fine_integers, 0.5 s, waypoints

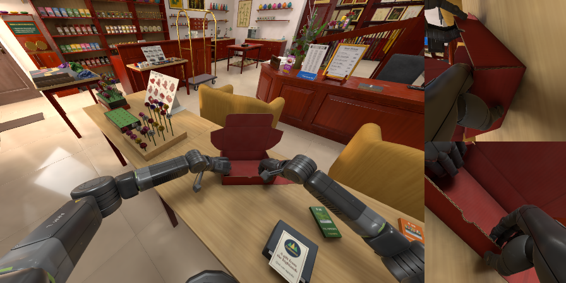R 493 -220 861, 5 0 -100, 97 25 5, 12, tips 15 31 124, 21 59 125, 4 58 125, -12 57 122, -27 60 109. L 561 -30 829, 62 -4 -78, 11 99 4, 3, tips 14 -40 123, 20 -59 125, 4 -57 124, -12 -57 121, -27 -57 109. Base. Head 2 38. Camera 96 1 1400, 77 2 -64, 3 -100 0
49345,-21953,86126,18980,24578,460,1204,1538,3138,12393,2117,5915,12516,402,5768,12526,-1238,5704,12184,-2744,5979,10937,56079,-3013,82860,1532,24606,50,348,1434,-3974,12306,1952,-5899,12506,357,-5746,12399,-1229,-5653,12070,-2689,-5657,10912,0,0,0,299,6580

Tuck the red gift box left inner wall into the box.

49356,-21960,86112,18982,24580,458,33,1504,3820,12394,2118,5055,12528,402,5109,12528,-1238,5104,12184,-2745,5320,10939,56117,-3038,82797,1541,24585,55,0,1843,-6647,11008,1966,-4146,11806,420,-4966,12021,-1228,-5566,11996,-2698,-5649,10913,0,-2,0,303,6580
